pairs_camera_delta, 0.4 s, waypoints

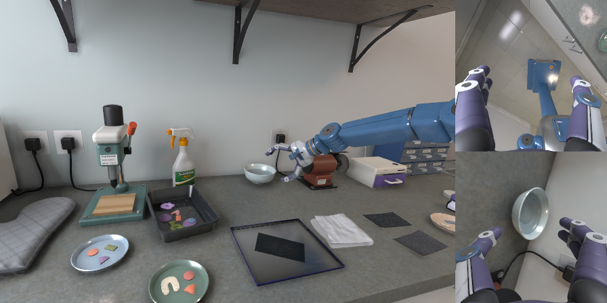R 188 52 855, -62 41 67, -43 -89 15, 94, tips 0 -57 145, 12 53 147, -12 53 146. L -234 60 5, -4 96 29, 56 -21 80, 126, tips 0 75 145, 12 -74 147, -12 -74 147. Camera 380, 5 -96 -29

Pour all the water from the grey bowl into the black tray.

R: position x=-6 y=+20 z=+10 rotation rx=-0.4 ry=-0.1 rz=-0.4 grip=-28 thumb thumb_x=+0 thumb_y=+11 thumb_z=+0 index index_x=+0 index_y=-19 index_z=+0 middle middle_x=+0 middle_y=-19 middle_z=+0 | L: position x=+0 y=+1 z=+0
